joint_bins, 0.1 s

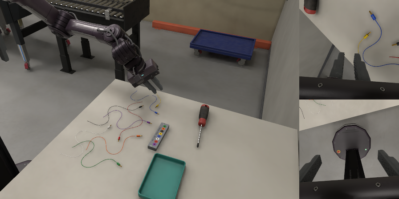R joints 152 10 -116 125 -41 42 -150, 307 11 316, 0 0 -100, 0 -100 0, 110. L joints 3 41 0 95 -38 -69 173, 532 470 66, 40 42 -81, -67 -47 -57, 18. Torso joints 818. Camera 918 -193 624, -42 66 -63, 84 55 2

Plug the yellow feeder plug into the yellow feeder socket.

128 128 128 128 128 128 128 255 146 103 151 109 122 109 105 42 128
